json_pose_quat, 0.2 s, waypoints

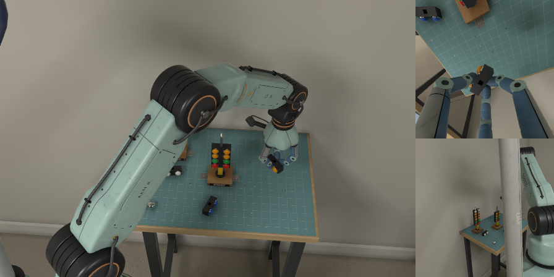R 507 -239 135, -2 -2 -100, 83 -55 -1, 16, tips 0 -24 147, 10 8 144, -8 8 144. Base. Camera -310 -398 1149, 60 27 -75, 42 -91 0
{"arm": {"position": [0.507, -0.239, 0.135], "rotation": [0.004, 0.881, 0.473, -0.016], "gripper": 0.016, "thumb": [0.000, -0.024, 0.147], "index": [0.010, 0.008, 0.144], "middle": [-0.008, 0.008, 0.144]}, "base": [0.000, 0.000, 0.000]}

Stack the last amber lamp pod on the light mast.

{"arm": {"position": [0.505, -0.201, 0.178], "rotation": [-0.004, 0.803, 0.596, -0.024], "gripper": 0.001, "thumb": [0.000, -0.015, 0.143], "index": [0.006, 0.003, 0.141], "middle": [-0.004, 0.002, 0.141]}}
